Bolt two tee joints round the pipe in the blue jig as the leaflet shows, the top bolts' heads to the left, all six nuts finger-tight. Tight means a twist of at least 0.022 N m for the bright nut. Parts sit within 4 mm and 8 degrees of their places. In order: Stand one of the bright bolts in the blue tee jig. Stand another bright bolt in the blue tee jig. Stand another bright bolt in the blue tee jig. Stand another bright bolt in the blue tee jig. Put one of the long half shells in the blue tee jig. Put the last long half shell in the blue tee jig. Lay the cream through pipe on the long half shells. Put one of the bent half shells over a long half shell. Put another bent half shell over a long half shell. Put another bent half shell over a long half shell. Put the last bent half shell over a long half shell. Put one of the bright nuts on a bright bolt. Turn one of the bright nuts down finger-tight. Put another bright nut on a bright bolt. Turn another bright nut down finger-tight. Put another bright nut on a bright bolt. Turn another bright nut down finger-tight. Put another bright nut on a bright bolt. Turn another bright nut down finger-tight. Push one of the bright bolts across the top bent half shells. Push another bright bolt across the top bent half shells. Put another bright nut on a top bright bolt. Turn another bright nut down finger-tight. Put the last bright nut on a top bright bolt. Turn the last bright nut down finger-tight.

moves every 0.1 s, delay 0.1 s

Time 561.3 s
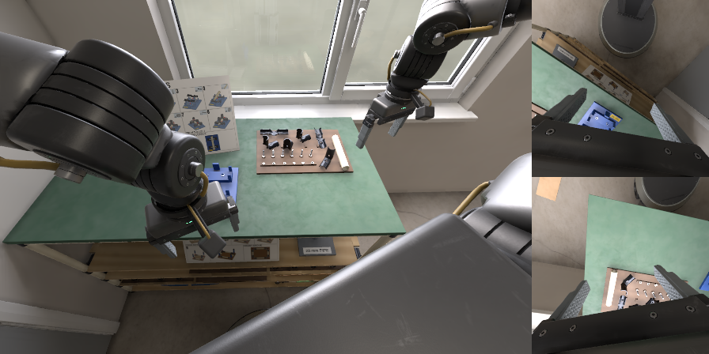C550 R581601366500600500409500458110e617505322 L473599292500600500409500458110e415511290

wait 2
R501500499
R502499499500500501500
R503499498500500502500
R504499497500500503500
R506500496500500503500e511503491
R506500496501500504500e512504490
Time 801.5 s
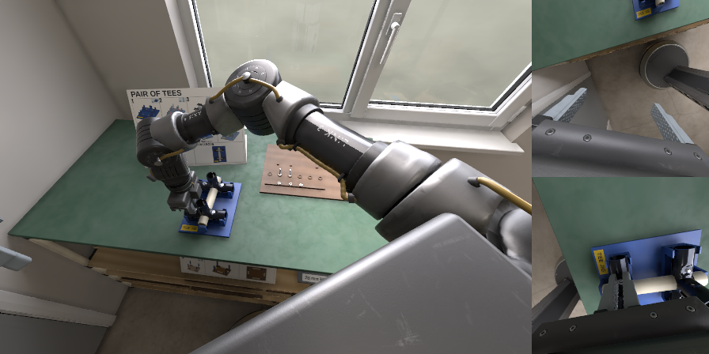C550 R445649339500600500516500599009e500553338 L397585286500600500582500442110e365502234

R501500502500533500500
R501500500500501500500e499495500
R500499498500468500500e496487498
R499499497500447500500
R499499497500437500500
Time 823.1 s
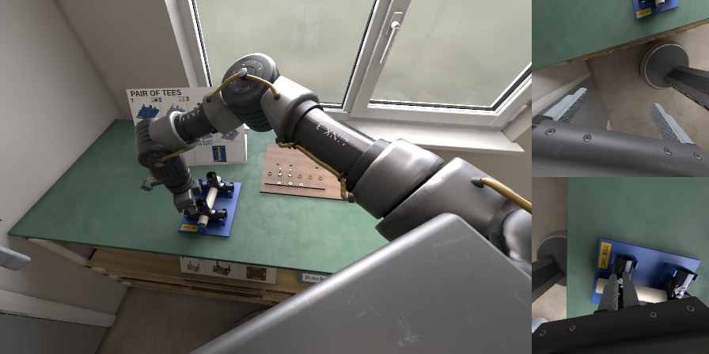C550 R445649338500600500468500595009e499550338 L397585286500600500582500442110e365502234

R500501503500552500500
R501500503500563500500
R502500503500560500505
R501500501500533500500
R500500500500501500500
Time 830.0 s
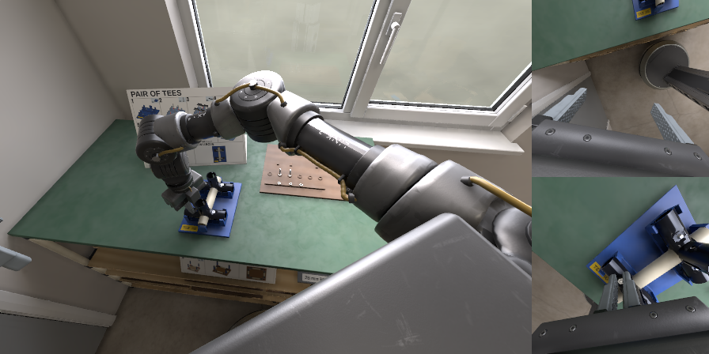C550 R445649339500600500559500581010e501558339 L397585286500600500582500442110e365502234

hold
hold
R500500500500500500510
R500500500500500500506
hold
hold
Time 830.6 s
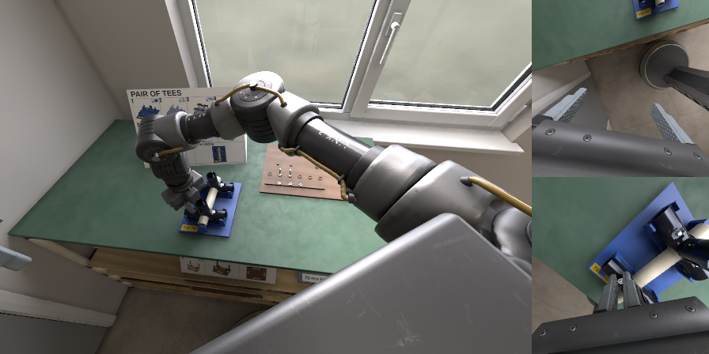C550 R445649339500600500560500580013e501558339 L397585286500600500582500442110e365502234

R497494500e497492498
R491483501500498500500e490479495
R492468504500494500500
R501455506500489500500
R520455511500486500504
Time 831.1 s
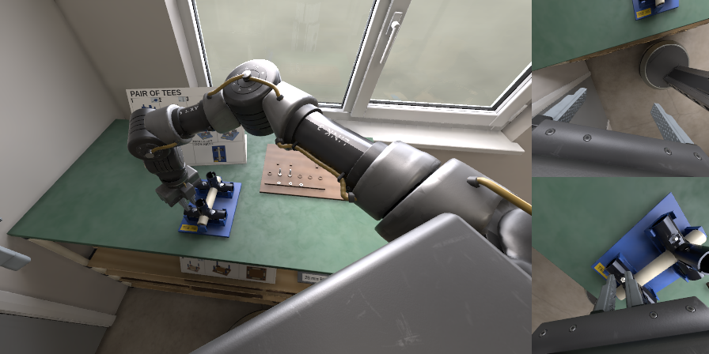C550 R443643340500600500557500582016e499551338 L397585286500600500582500442110e365502234

R539466517500484500500
R553483521500483500500
R560496522500483500500
R562506521500483500500
R561512520499483500500
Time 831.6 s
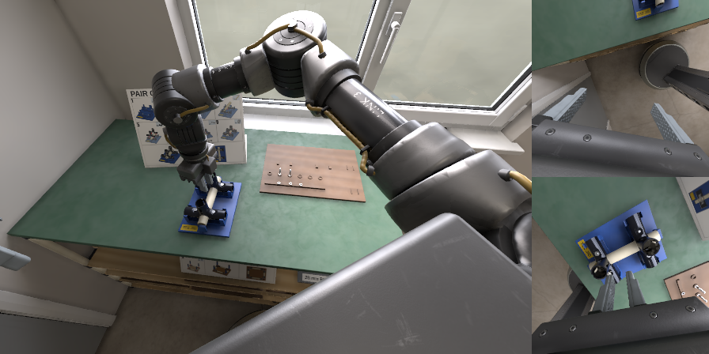C550 R462629348500600501533500594020e519538349 L397585286500600500582500442110e365502234

R561516519499483499500e555502518
R561519519500483499500e553503514
R560519519500483500500e551504510
R560520519500483500500
R560520519500483500500
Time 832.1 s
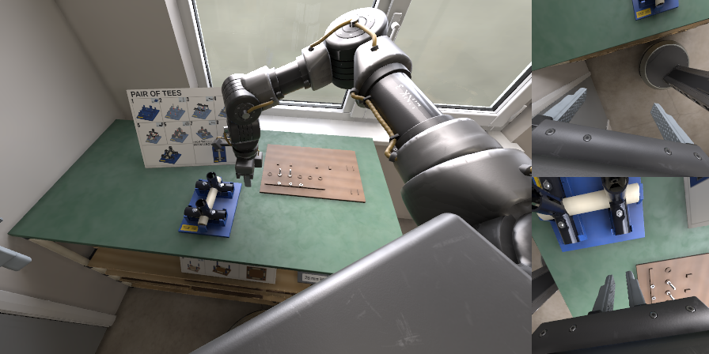C550 R492637358500600500504500600020e546540357 L397585286500600500582500442110e365502234

R559520518500482500500
R558520518500483500500
R556520518500484500500
R551520516500485500500e543515495
R542519513500487499500e535517495
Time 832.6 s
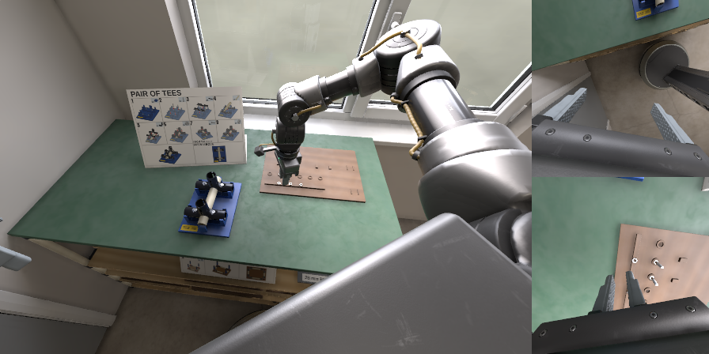C550 R519646366499600500477500597020e572544358 L397585286500600500582500442110e365502234

R530519509500491499500e523518496
R517518506500495500500e513518497
R506513503500497500500e506515500
R501507501
hold
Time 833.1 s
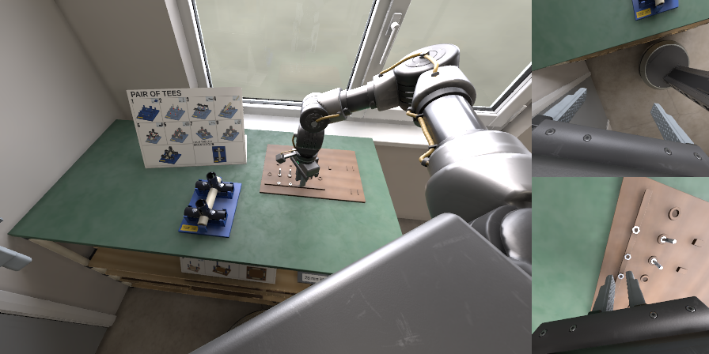C550 R535657371500600500461500592020e583553356 L397585286500600500582500442110e365502234

hold
hold
R500506500500498500500
R500512500500496500500
R500511500
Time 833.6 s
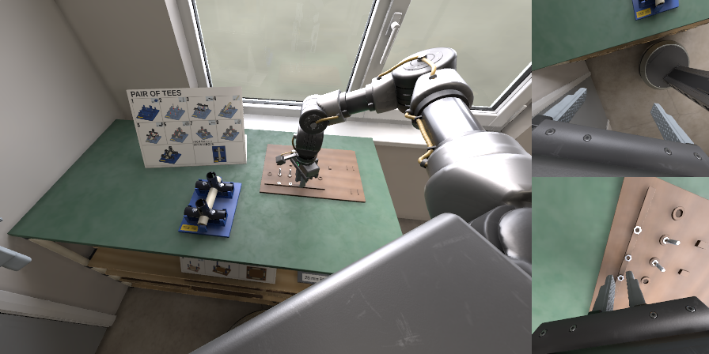C550 R535658371500600500459500591020e583554356 L397585286500600500582500442110e365502234

R499506500500499500486
hold
hold
hold
R500500500
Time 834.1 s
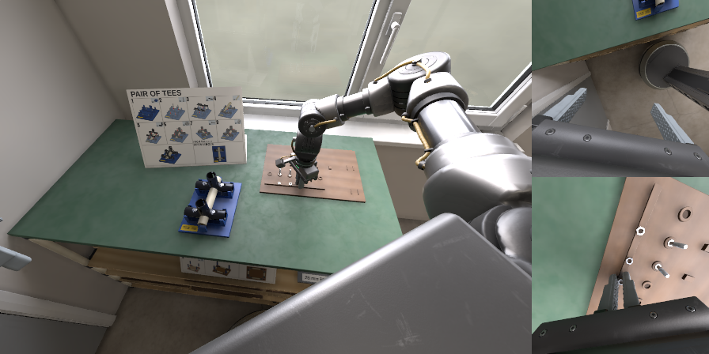C550 R535661371500600500457500590009e582556356 L397585286500600500582500442110e365502234

hold
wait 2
R494488499
R485475499
R467469498
R452472496500501500500
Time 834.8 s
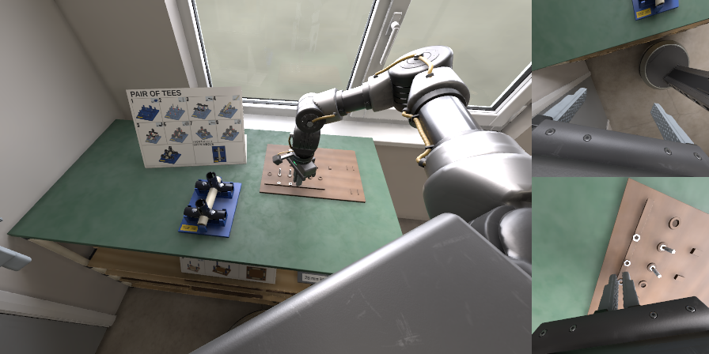C550 R531655371500600500457500590009e581553356 L397585286500600500582500442110e364502234

R441476496
R437478497500501500500
R437479497500501500500
R438480495500502500500
R437479495
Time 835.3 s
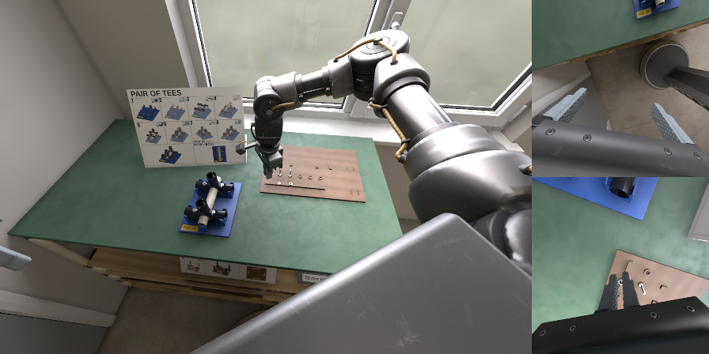C550 R502643369500600500459500591009e558548359 L397585286500600500582500442110e365502234

R437479495500501500500
R436480496501501500500
R437482496
R436484496500501500500
R437488496500502500500
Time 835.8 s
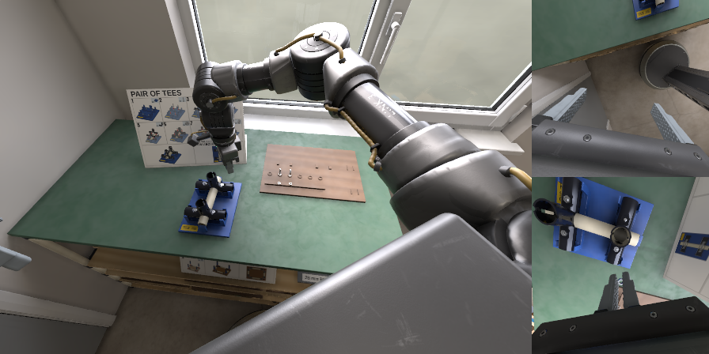C550 R473634367500600500460500592009e528544353 L397585286500600500582500442110e365502234

R443498496
R452509496
R471522497
R490530499
R502530501
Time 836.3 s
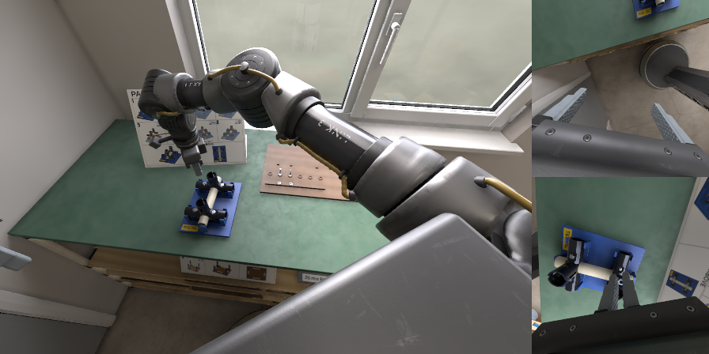C550 R447636366500600500462500593009e500548338 L397585286500600500582500442110e365502235

R505522501
R504513501
R502507500
hold
hold
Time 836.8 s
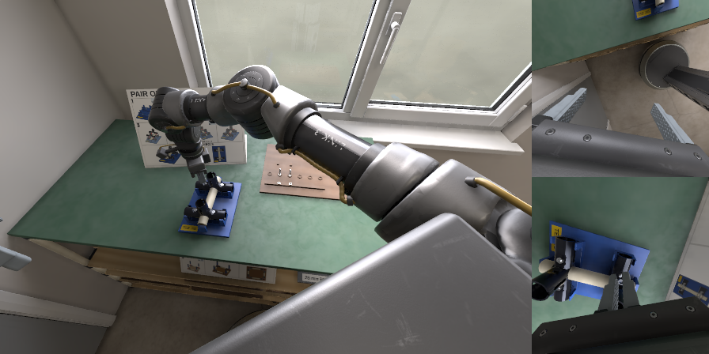C550 R448645366500600500462500593009e499555338 L397585286500600500582500442110e365502234

hold
R501504500500501500500
R501509499
R500510498
R500507499
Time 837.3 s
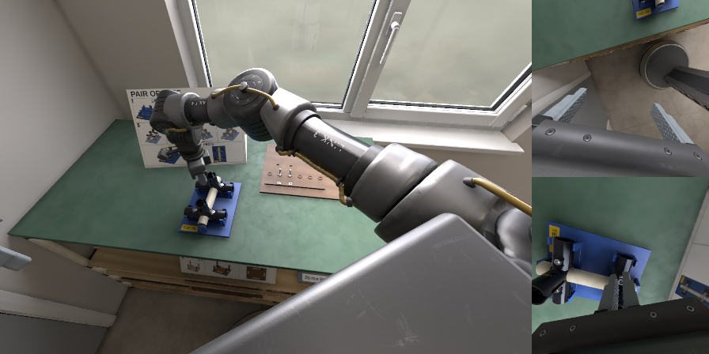C550 R448647365500600500463500593009e499556338 L397585286500600500582500442110e365502234

R500504500
hold
R500501500500502501500
R500501500500506500500
R500501501500520500500
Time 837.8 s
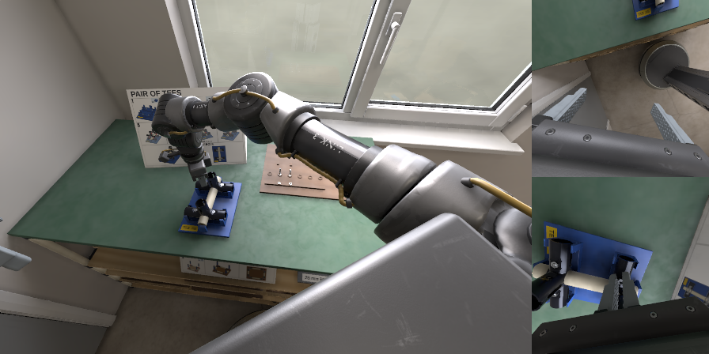C550 R448649365500600500464500593009e499558338 L397585286500600500582500442110e365502234

R500501502500535500500
R500501502500546500500
R501501502500549500500
R501501502500549500500e499504499
R501501502500546500500
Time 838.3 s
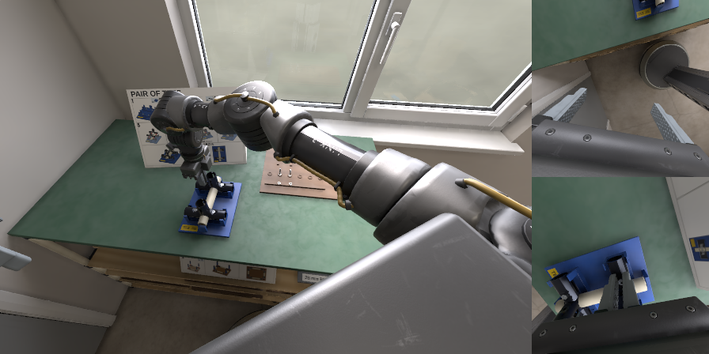C550 R448649366500600500529500596009e498561337 L397585286500600500582500442110e365502234

R501501501500530500500e500498501
hold
hold
hold
R500500500500492500506
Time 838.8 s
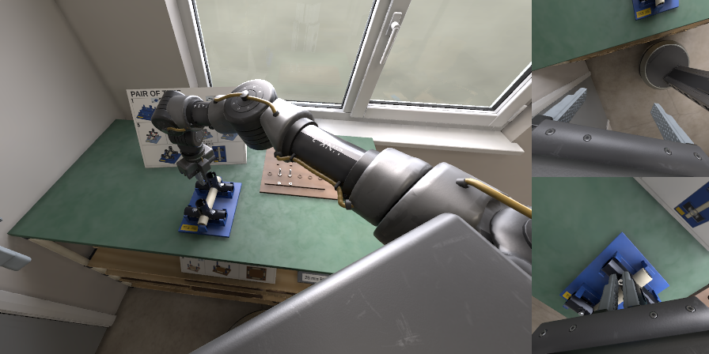C550 R448649367500600500561500579009e499561337 L397585286500600500582500442110e365502234

R500500499500481500500
R500500498500463500500
R500499498500447500500
R500499497500437500500
R500499497500441500494
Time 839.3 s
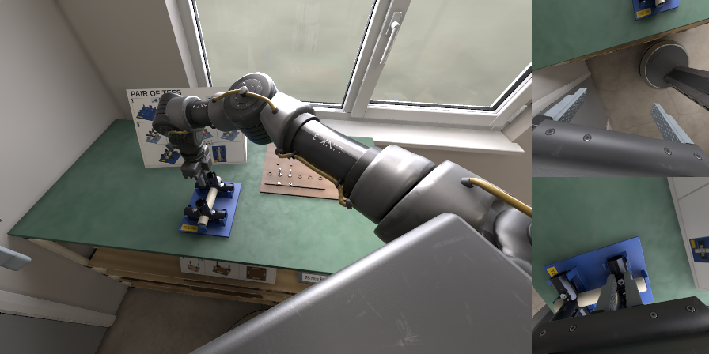C550 R448649366500600500508500600015e499558337 L397585286500600500582500442110e365502234

hold
R500499500500499500500
R500500502500532500500
R500500503500553500500
R500500503500562500500
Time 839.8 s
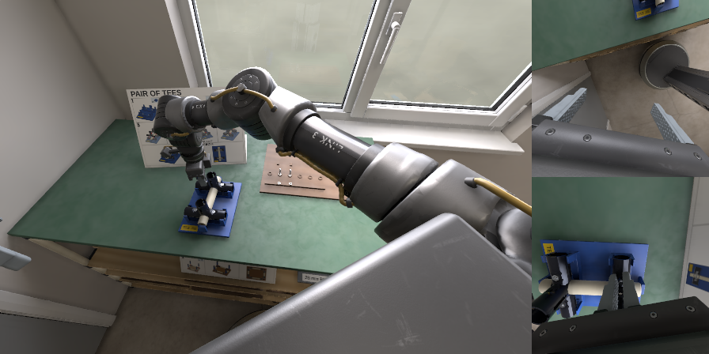C550 R448649366500600500495500600010e499556338 L397585286500600500582500442110e365502234

R501500502500559500505
R501500501500532500500
R500500500500500500500
R500499499500468500500
R499499497500448500500
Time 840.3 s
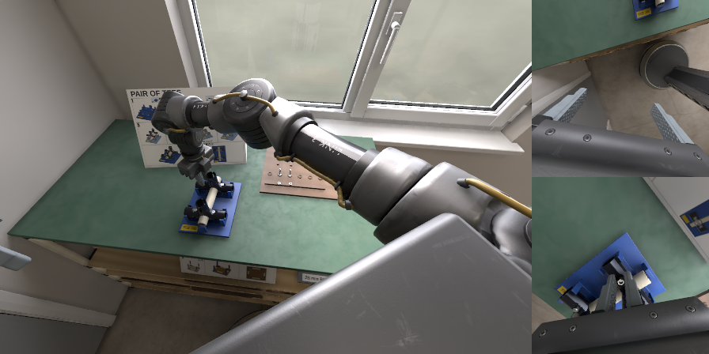C550 R448649367500600500546500589015e498560337 L397585286500600500582500442110e365502234

R500500497500438500500
R500500497500441500494
R501500498500467500500
R500500500500500501500
R500500502500532501500
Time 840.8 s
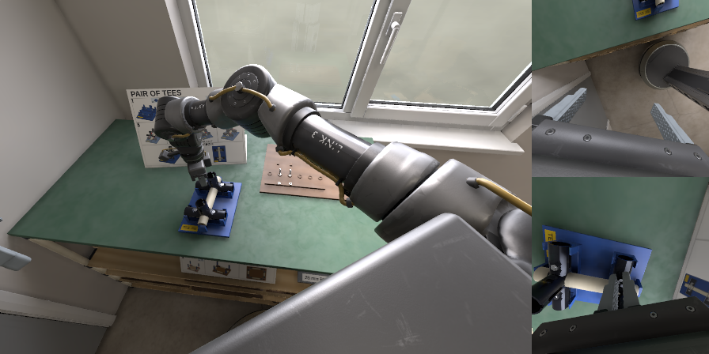C550 R448649365500600500469500595009e499554337 L397585286500600500582500442110e365502234

R500500502500552500500
R501500503500562500500
R501500502500559500505
hold
R500500500500501500500
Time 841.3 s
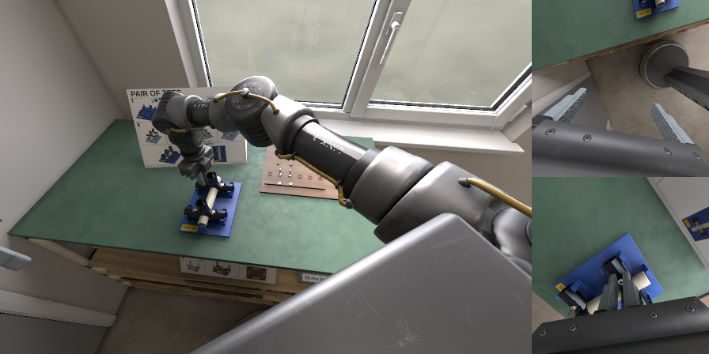C550 R448649367500600500552500585009e499559337 L397585286500600500582500442110e365502234

R500500499500468500500
R499500498500447500500
R500500497500437500500
R500499497500441500495
R501499498500468500500
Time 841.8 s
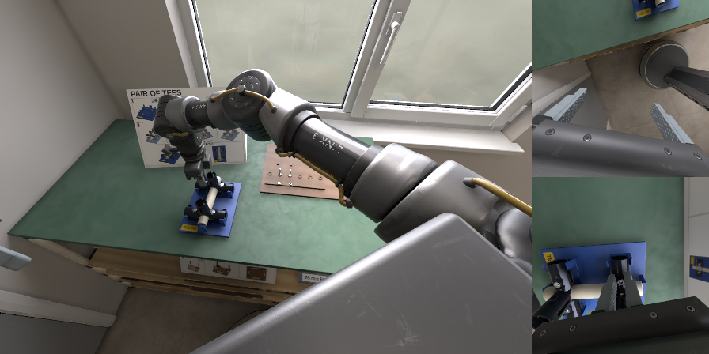C550 R448649366500600500486500599014e499556337 L397585286500600500582500442110e365502234

R500499500500500500500
R500500501500532500497
R500500502500552500500
R501500503500562500500
R501500503500559500506
